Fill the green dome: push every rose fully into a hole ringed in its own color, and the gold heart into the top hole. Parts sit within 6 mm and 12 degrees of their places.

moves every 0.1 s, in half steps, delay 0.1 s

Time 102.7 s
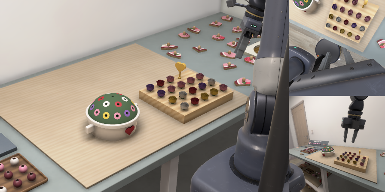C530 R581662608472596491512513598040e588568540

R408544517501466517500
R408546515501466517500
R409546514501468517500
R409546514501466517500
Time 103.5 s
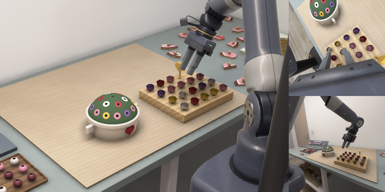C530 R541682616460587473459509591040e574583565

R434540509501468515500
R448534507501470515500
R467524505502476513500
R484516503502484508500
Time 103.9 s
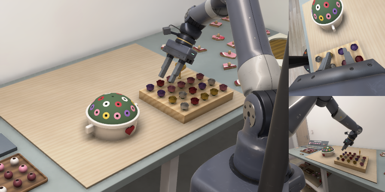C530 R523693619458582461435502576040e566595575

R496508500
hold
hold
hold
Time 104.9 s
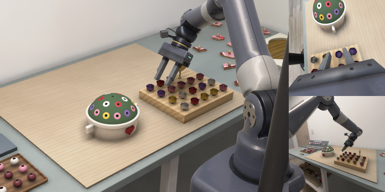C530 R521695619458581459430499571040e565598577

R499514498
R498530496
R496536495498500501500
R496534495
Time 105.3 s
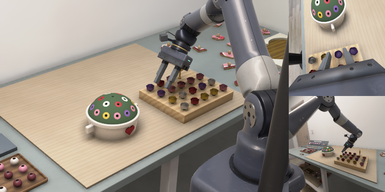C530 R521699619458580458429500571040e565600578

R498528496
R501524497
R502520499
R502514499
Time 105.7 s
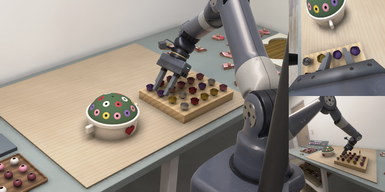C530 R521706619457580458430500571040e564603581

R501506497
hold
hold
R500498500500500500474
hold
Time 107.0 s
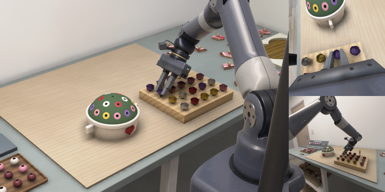C530 R520705619457580458430499571020e564604581

R502440495504490500500
R500440487512482501500
R499446479518474500500
R495454471520470499500
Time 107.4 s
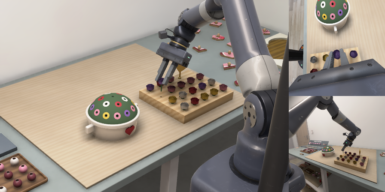C530 R520693617461583459423495563020e564597575

R491460462520470499500
R489464454522470500500
R488470446521470501500
R486478442521468501500
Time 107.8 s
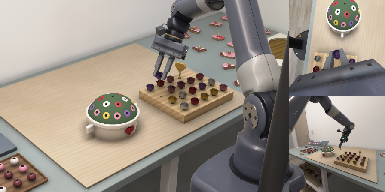C530 R518685609470589465411487543020e562586565

R483484442520468499500
R485490441520470499500
R485494441521470501500
R485496441521470501500
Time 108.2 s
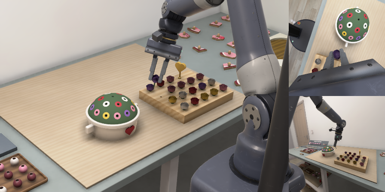C530 R514682596477594473403482519020e560578553

R485498441522470500500
R485500441522468500500
R486502442520470499500
R484504443520470499500
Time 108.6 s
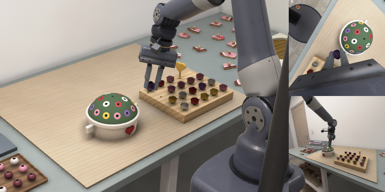C530 R510682583483597484402481492020e560572541

R484506443521470501500
R485508445521470501500
R485508450519470502500
R486508451519470502500
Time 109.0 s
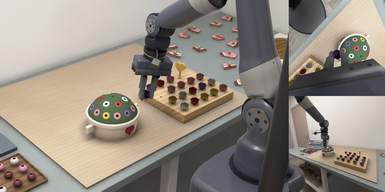C530 R507683573485599494406484471020e560569531

R488510457520470499500
R490510465520470499500
R492510473518472500500
R494508478519472502500
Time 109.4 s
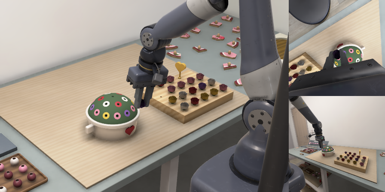C530 R503686563485599507416491446020e560567525

R497508484519472502500
R497508493516476501500
R497508499511484499500
R499506503506492499500
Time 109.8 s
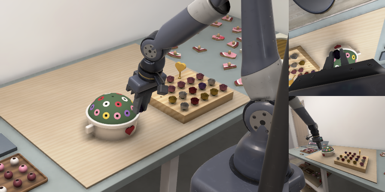C530 R502688560482597516428498431020e560566522

hold
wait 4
R501500502
hold
hold
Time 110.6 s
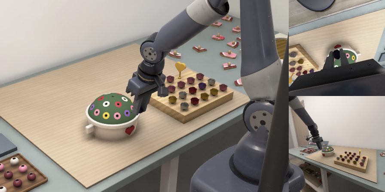C530 R501689560482597518430500429020e559567522

R503498501
hold
R501500502
R493506508
R487514515
R485516516
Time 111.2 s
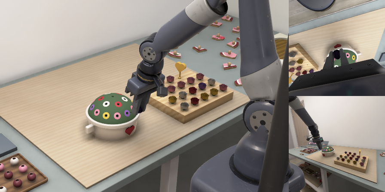C530 R500689562482597518430500429020e558567523

R486514513
R488512512
R489514514
R487516515
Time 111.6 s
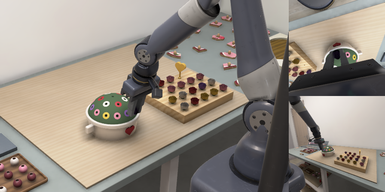C530 R497693564482597517430500429020e554569526

R486516513
R490512511
R494508510
R496504506
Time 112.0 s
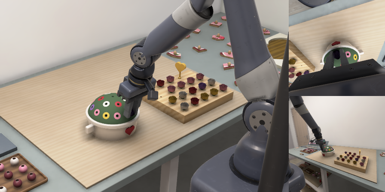C530 R495696567482597517430500429020e550571529

hold
hold
R501502502500500500510
R503500501
hold
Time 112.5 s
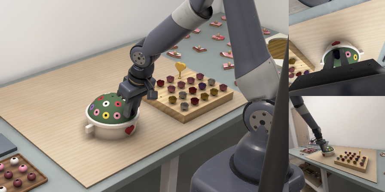C530 R495696567482597517430500429020e549572529

R504496498
R511488490
R519480484
R525474482495506498500
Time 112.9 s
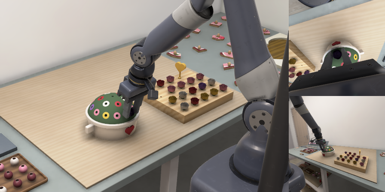C530 R495695567482597517430500429030e551571528

R526470490489512496500
R527470520486518493500
R527472556480524492509
R528478582478526491500
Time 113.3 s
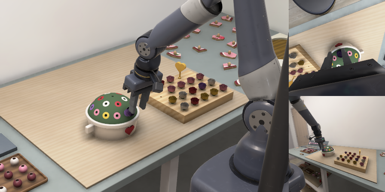C530 R501689566486598512424497435030e556568526

R530486596480526490500
R532494600480526492500
R534500599480526492500
R538506599480526490500
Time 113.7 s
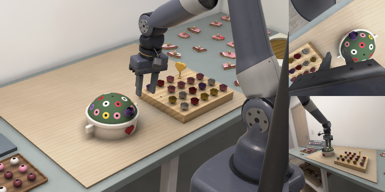C530 R506686583493600500414494450039e556572538

R542512597480526490500
R545518594480526492500
R547522590480524492500
R550530587480524492500
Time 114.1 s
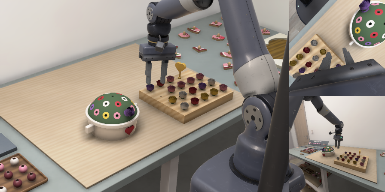C530 R516688606498599483404493471039e554582556

R551536580482526491500
R549542565481526489500
R541544549480524492500
R527548529486518493500
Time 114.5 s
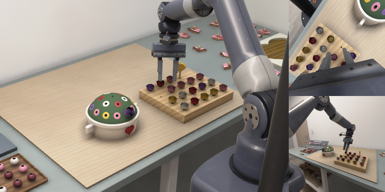C530 R527696624500595469400497490039e556598574

R512548512494510496500
R503538501497504499500
R501526497500502500500
R499510498
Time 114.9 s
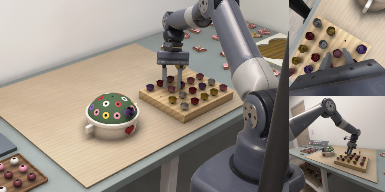C530 R531706628500592461400500500039e557609582

hold
hold
R502500499
hold
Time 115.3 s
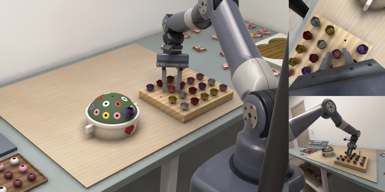C530 R531708628500592462400500500039e557609582

hold
R501498497
R500496496
hold
R501498497
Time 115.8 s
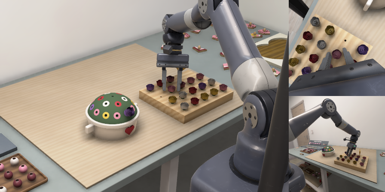C530 R531708627500592462400500500039e557609582

hold
hold
R502500499500500500476
hold
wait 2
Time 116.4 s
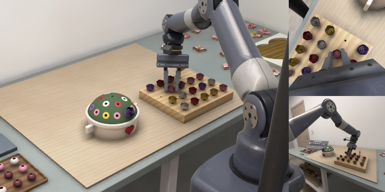C530 R531708627500592462400500500026e557609582

hold
hold
R501490497
R501476497
R501456497
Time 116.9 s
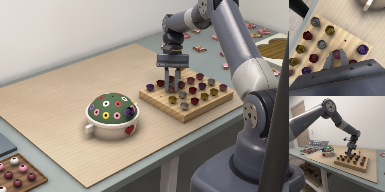C530 R531707627500592462400500500021e557609582

R500438496504498500500
R494426483510496502500
R486420462517494503500
R475422443523494502500
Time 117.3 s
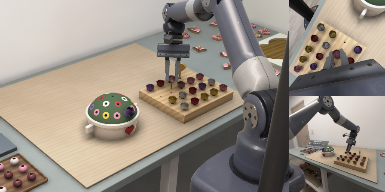C530 R530695626500594465400499499021e558600576

R468432429524494504500
R464446420524494504500
R462456416524494504500
R459464413524492504500
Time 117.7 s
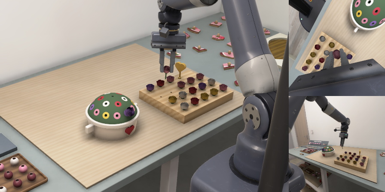C530 R524681612499598482400498494021e559581557

R457472410524492504500
R455480411521494503500
R454486409522494505500
R454496409522494505500
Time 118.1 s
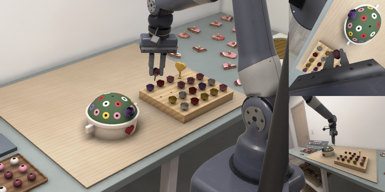C530 R513674593497600500401497488021e560570537

R454502409524492504500
R453510411524492504500
R453516411522494505500
R453524416522494505500
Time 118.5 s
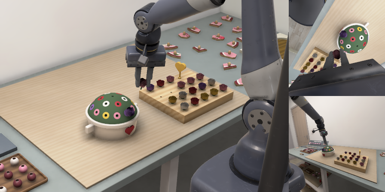C530 R504674576494598516402497483021e562566523

R453532420524492504500
R457540432524492504500
R464542453522494505500
R475538474520496504500
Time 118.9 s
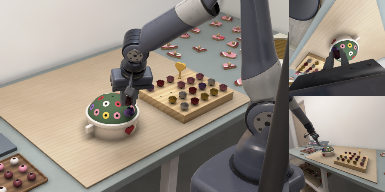C530 R492682556490593535403498476021e555567516

R488526494514496502500
R495514504508498503500
hold
R502500504
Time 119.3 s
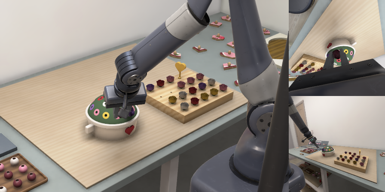C530 R488688553487588545404499473021e548570515

hold
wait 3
R503498501
R504498503
hold
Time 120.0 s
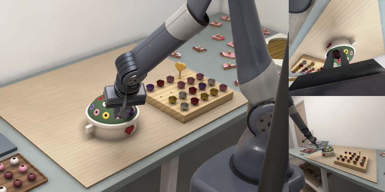C530 R488688553486588545404499473021e548570515

hold
hold
R498508510502500499500
R494516520504500500500
R495516522
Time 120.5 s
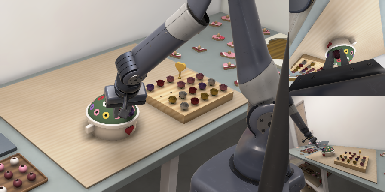C530 R488689554487588546404499473021e547570516

R497512517
R497512517
R496516520
R496516520
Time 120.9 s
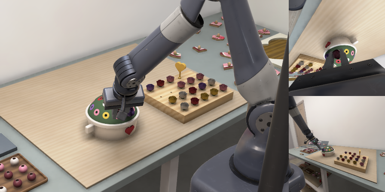C530 R486692558487587547404500473021e543572518

R496514520
R497512517
R498510514
hold
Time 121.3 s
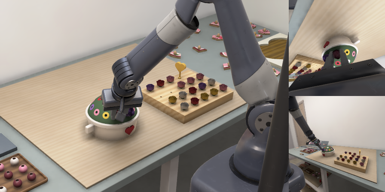C530 R485695562487587547404500473021e540574520

hold
R501500502500500500510
R502500499
hold
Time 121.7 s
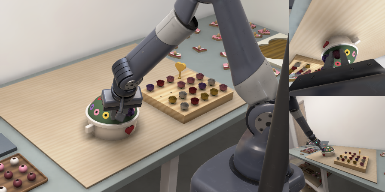C530 R485696563487587547404500473024e540575521

R503496496
R505488491
R508482480
R512474474496504500500
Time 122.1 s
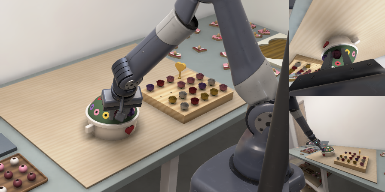C530 R485695562487587547404500473031e541574520

R518468478491508500509
R534466502485512501500
R550468530479516499500
R560472556478518500500
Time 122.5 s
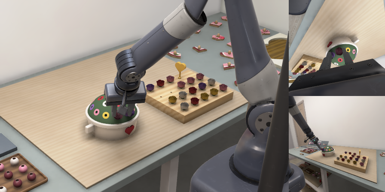C530 R490689558489590542402498479040e548570518

R565478571476518500500
R566486579476518500500
R563494581478516500500
R561500582479516499500
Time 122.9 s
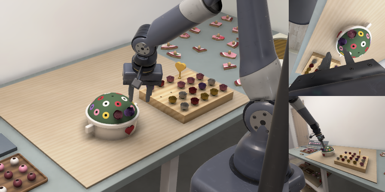C530 R503684573493596527400495492040e558567524

R561506582479518499500
R560514580479518499500
R558522581478516500500
R557532577478516500500
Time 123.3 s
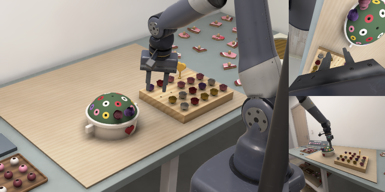C530 R517685590496599511400495506040e560570536

R553540574479518499500
R544552561479518499500
R535560545479516499500
R521562525486512498500
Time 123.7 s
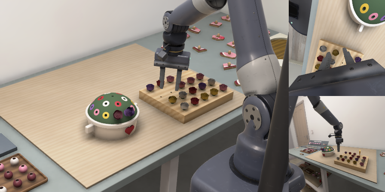C530 R528694606496600495402497520040e560578553

R507554510493506499500
R503540501
R502526499500502500500
R501512497
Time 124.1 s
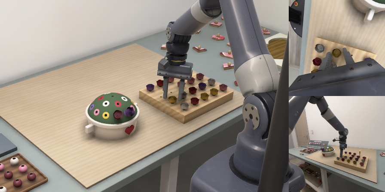C530 R531706610496599487403500525040e558587564

hold
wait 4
R501498497
hold
hold
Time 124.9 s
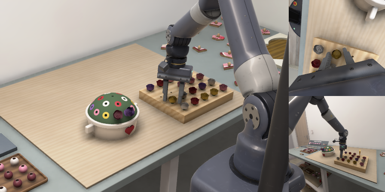C530 R531708609496599487403500526040e558587564

hold
R500498500500500500476
hold
hold
hold
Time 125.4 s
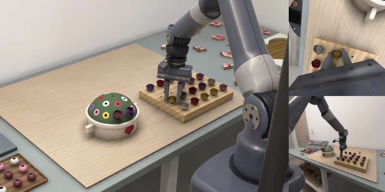C530 R531708609497599487403500526027e558587564

hold
hold
R502490499
R502476499500500500495
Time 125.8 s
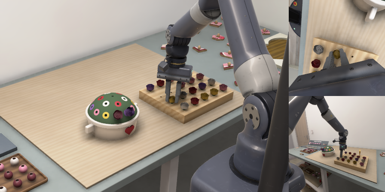C530 R531708609496599487403500526021e558587564

R501460497503500501504
R500446496504502500500
R490436483511506499500
R473432466520510499500
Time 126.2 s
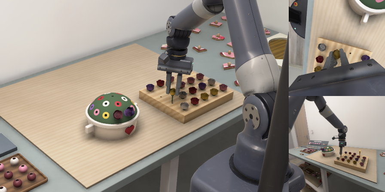C530 R530698609496599490404499527021e559583560

R455434448525514501500
R444442438528516502500
R439452432527514501500
R433460428527514501500
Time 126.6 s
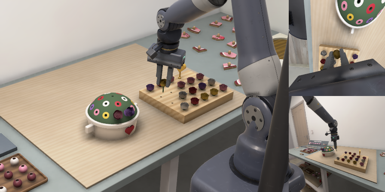C530 R520685598496599510407493536021e560572542

R430470427528514502500
R429476425528516502500
R426484424527516501500
R427494426525516501500
